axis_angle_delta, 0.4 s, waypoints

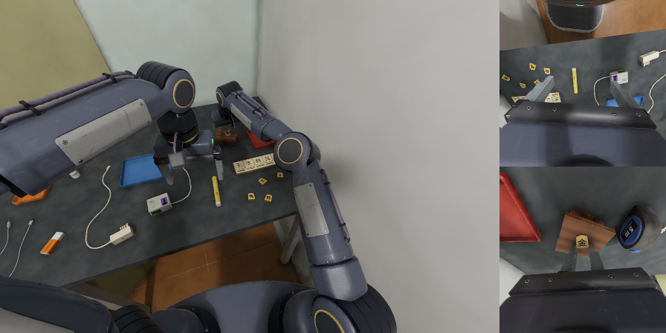R 738 11 65, 41 12 -91, -29 96 0, 23. L 367 87 209, 0 0 -100, 0 100 0, 110. Camera 51 -9 581, 66 -8 -74, -12 -99 0

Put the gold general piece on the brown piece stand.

right position: -0.1 0.0 -0.2; rotation: 0.07 0.72 0.69 1.5; gripper: 0.0
